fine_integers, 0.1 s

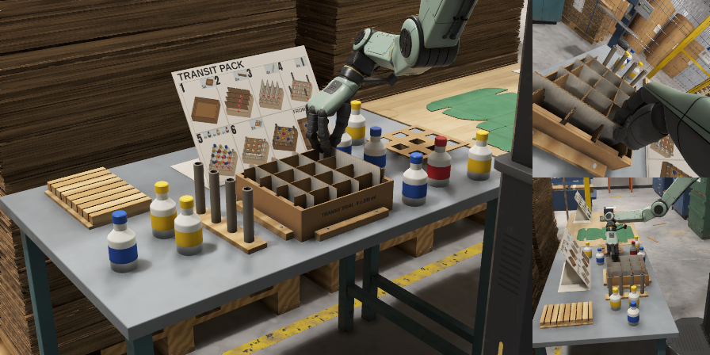R 599 -53 106, 1 8 -100, -1 100 8, 0, tips 20 48 148, 31 64 150, 8 65 150, -14 51 67. Base. Camera -815 994 780, 78 -48 -39, -53 -85 -2
59890,-5294,10566,-224,31311,1226,0,1970,4769,14791,3143,6399,14997,822,6531,14976,-1417,5132,6734,0,0,0

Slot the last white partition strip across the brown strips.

59902,-5303,9254,-223,31286,1199,0,2170,6069,14391,2923,5558,14669,722,5731,14576,-1420,5135,6726,4,0,3
